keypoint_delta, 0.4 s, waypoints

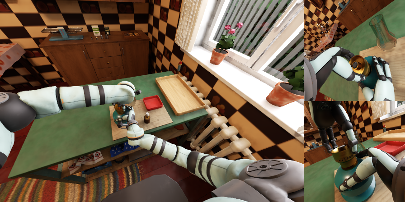R -155 514 361, -80 40 44, 44 -10 89, 81, tips 12 -15 102, 18 89 104, 3 89 105. L -161 458 362, 1 100 0, 80 -1 -60, 53, tips 13 -6 104, 18 -71 105, 3 -70 105. Base. Camera 1327, 4 74 67, 100 -5 0

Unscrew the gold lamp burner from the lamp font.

R500507500503500503498502495t485521502i500500500m499466498 L502500502502500494491499502t501503500i500496500m500496500 B500500500
